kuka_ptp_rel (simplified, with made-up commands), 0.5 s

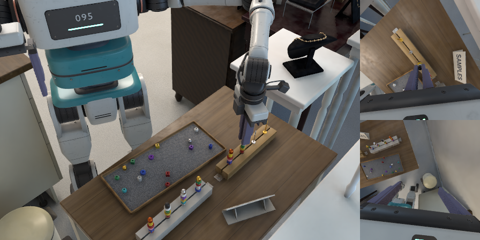R joints 142 36 -114 89 -50 101 -132, 425 -200 384, 0 0 -100, 0 -100 0, 128. L joints 105 62 -113 92 -83 80 116, 479 383 98, 0 0 -100, 100 -4 0, 12. Torso joints 389. Camera 1153 -36 966, -66 21 -72, 30 95 0

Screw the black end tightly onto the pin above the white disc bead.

R: PTP_REL {A1 -0.09, A2 0.07, A3 -0.05, A4 0.22, A5 -0.08, A6 -0.19, A7 0.08}
L: PTP_REL {A1 -1.35, A2 0.20, A3 1.56, A4 -0.02, A5 -0.71, A6 0.38, A7 -57.66}
L: GRIP(7.7)
SET_torso({t1 1.5})
